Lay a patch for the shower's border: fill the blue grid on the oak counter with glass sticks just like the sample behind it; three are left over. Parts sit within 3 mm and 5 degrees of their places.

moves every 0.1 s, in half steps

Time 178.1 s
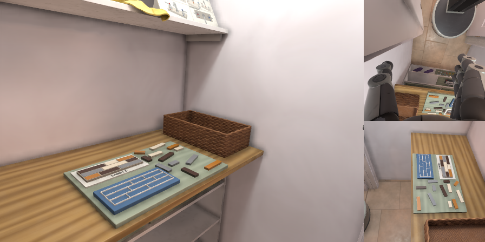C515 R652538418500600500441500420152t500408676i530590678m500590678r470590678e666421332

hold
B503500500
B510500500
B520500500
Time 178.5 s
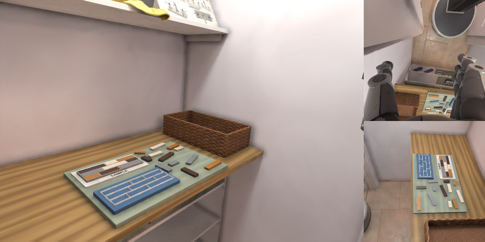C515 R650538419500600500441500420152t500408676i530590678m500590678r470590678e664421333

B531500500
B540500500
B547500500
B554500500
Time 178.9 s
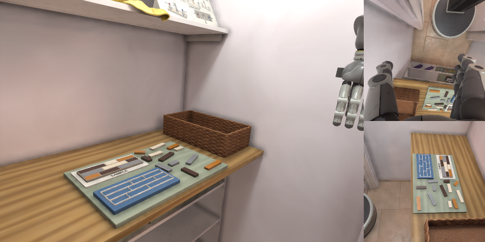C515 R635538430500600500441500420152t500408676i530590678m500590678r470590678e651421343

B560500500
B563500500
B566500500
B567500500
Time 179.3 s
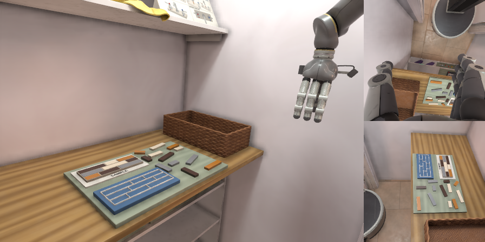C515 R612538447500600500441500420152t500408676i530590678m500590678r470590678e628421360

B566500500
B563500500
B559500500
B554500500
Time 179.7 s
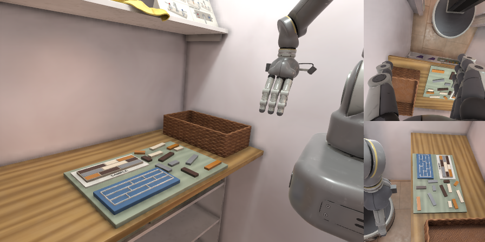C515 R592538462500600500441500420152t500408676i530590678m500590678r470590678e606421377

B548500500
B540500500
B531500500
B521500500
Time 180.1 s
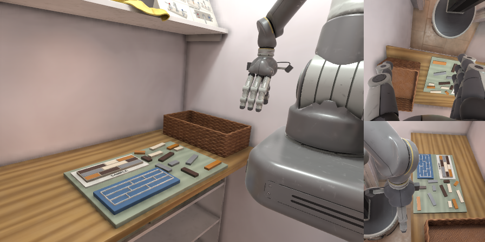C515 R576538474500600500441500420152t500408676i530590678m500590678r470590678e591421388

B511500500
hold
hold
hold
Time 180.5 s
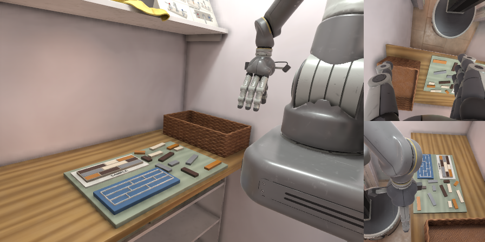C515 R575538474500600500441500420152t500408676i530590678m500590678r470590678e589421389

hold
hold
hold
hold
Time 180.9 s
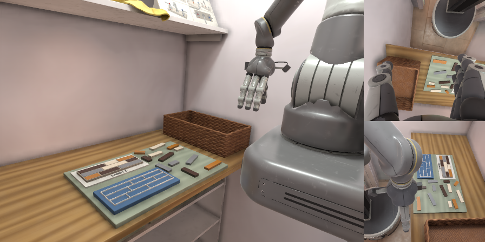C515 R575538474500600500441500420152t500408676i530590678m500590678r470590678e589421389

Ri500502499r500502499
Ri500511495r500511495
Ri500517491r500517491
Ri500523487r500523487
Ri500521487r500521487
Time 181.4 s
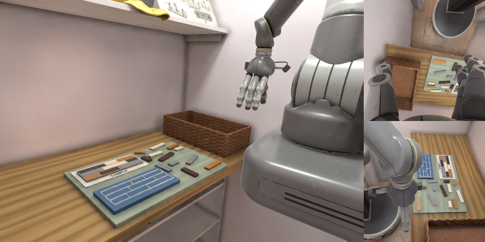C515 R575538474500600500441500420152t500408676i530607670m500590678r470607670e589421389

Ri500518487r500518487
hold
hold
Ri500503497r500503497
R494500501500502500500t500508500m500492500
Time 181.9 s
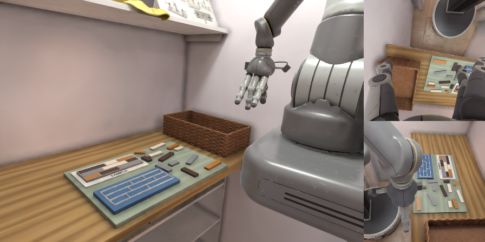C515 R575538474500600500440500420152t500408676i530622659m500590678r470622659e589421389

R486500501500504500500t500512500m500488500
R472500502500510500500t500511500m500489500
R454500503498518500500t500509499i500503497m500490499r500503497
R434500505498524502500t500507499m500490499
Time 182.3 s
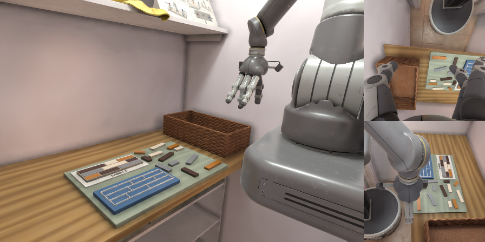C515 R567538475500600499432499426129t500421676i530622660m500574678r470622660e587421391

R416502507498530502500t500507500m500489500
R404508510498536502500t500507500m500488500
R396516511498538502500t500507500m500488500
R398530509498538502500t500508500m500488500
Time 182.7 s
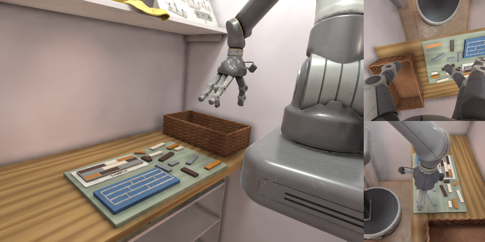C515 R548540477498600498417497445110t500428676i530621660m500561678r470621660e582423398

R402540508499538504500t500508500m500488500
R406550507501538504500t500508500m500488499
R412558508501538504500t500509500m500488494
R416564507501540504500t500510499m500488488
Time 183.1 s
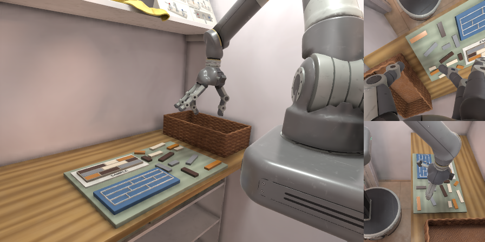C515 R527551479496600498404496472086t500437676i530621660m500546676r470621660e575429410

R420570506501540504500t500510500m500487484e466536554
R424574505501538506500t500510500m500489488
R428578507501538506500t500509499m500490494
R430582506501538504500t500511492m500491498
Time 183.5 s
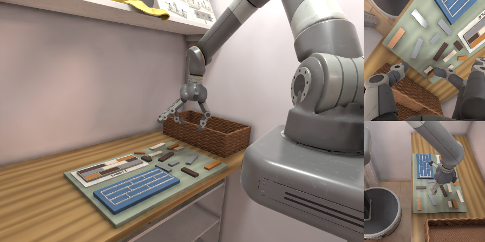C515 R508569480493600499400493506057t500450676i530621660m500530660r470621660e565437421

R434584505503538504500t500512487m500494499
R438586507503538505500t500512484
R442584506503538505500t500512488
R450576504503534504500t500509493m500499500
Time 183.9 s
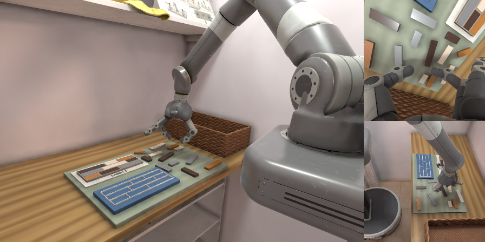C515 R494588481491600502407491534036t500466659i530621660m500525660r470621660e552448430

R458564505503528504500t500507498
R470548504503522504500t500505500
R482532504502514502500t500496502i500503497m500497499r500503497
R492516502502506502500t500503501i500505496m500500501r500505496
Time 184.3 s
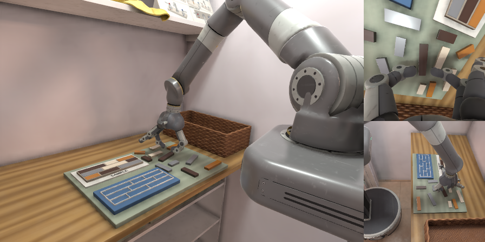C515 R488598482490599504413489547031t500469658i530621660m500524659r470621660e543455433

R498504500
R502500500i500504497m500501501r500504497
Ri500501499r500501499
hold
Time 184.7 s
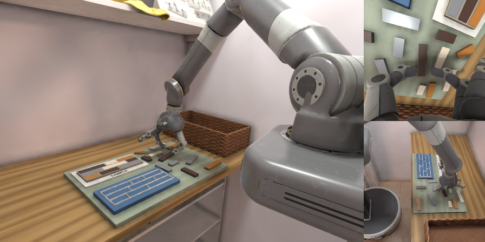C515 R488598482490599505413489547028t500473658i530625657m500524660r470624657e542456433

hold
hold
Ri500502498r500502498
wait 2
R501512496500502498500
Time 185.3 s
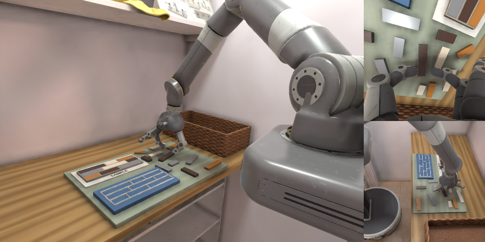C515 R488598482490599505413489547028t500473658i530623659m500524660r470623659e543456433

R500524492
R498530492500502500500
R499528496t500504500i500502498m500495500r500502498
R500518500t500505500
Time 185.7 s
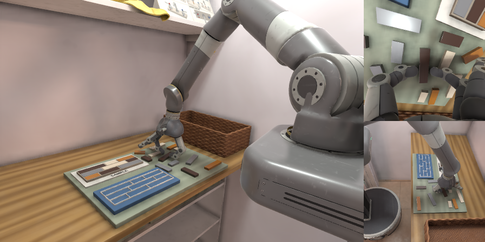C515 R488604481490599505413489549024t500475658i530622659m500522661r470622659e540459434

R500510502m500494500
Rt500504500m500494500
Rt500503500m500494500
Rt500499499m500499499
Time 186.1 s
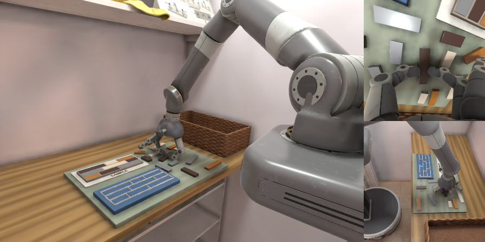C515 R488605481490599505413489549017t500478659i530622660m500518661r470622660e540460435

Rt500501498i500501499m500495497r500501499
Ri500499500r500499500
R500494498t500503499i500499501m500494498
R500482498t500503499r500500499
R496466491500502500500t500504499i500501499r500502498
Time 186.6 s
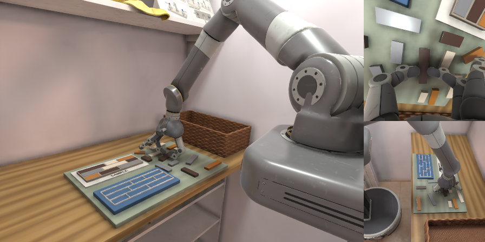C515 R488604481490599505413489549015t500478658i530619662m500516660r470616664e540458434

R490456480500504500500t500505498m500493497r500503498
R476458454500506500500i500499501m500492496r500503498
R463468430500508498500t500506497i500497502m500491495r500502498
R456482415500508498500
